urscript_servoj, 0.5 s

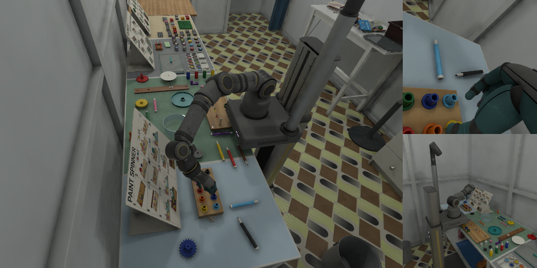R joints -16 67 45 55 -3 73 -96, 394 386 116, -5 0 -100, -74 67 3, 25, tips 13 13 104, 13 64 105, 5 37 63. Torso joints 573. Base. Camera 525 754 858, -17 -65 -74, -98 20 5
servoj([-0.2802, 1.1727, 0.7928, 0.9671, -0.0514, 1.2811, -1.6684])
rq_move(177)
set_thumb([0.013, 0.013, 0.104])
set_index([0.013, 0.064, 0.105])
set_middle([0.005, 0.037, 0.063])
set_torso([0.573])
set_base([0.000, 0.000, 0.0000])

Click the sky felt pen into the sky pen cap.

servoj([-0.2038, 0.9627, 0.7943, 1.4003, 0.0953, 0.8856, -1.2950])
rq_move(197)
set_thumb([0.013, 0.016, 0.105])
set_index([0.013, 0.060, 0.105])
set_middle([0.006, 0.036, 0.063])
